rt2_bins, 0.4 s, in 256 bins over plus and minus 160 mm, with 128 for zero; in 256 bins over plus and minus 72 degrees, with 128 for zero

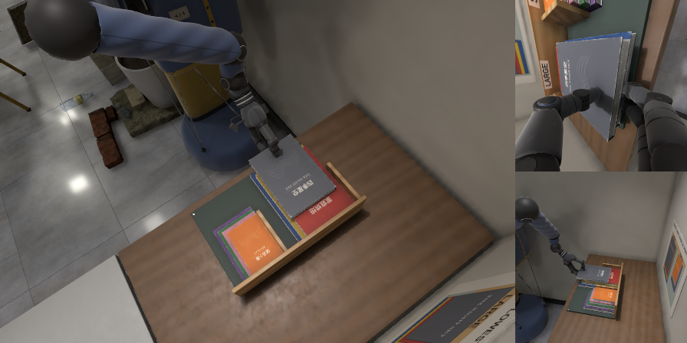R 720 -57 83, 75 0 -67, -67 0 -75, 22, tips 0 -13 170, 15 31 180, -15 31 180. Base. Camera 1161 -299 992, -41 16 -90, 55 83 -10

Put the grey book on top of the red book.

0 128 128 127 128 128 128 142 128 103 132 128 133 127 128 133 127 128 128 128
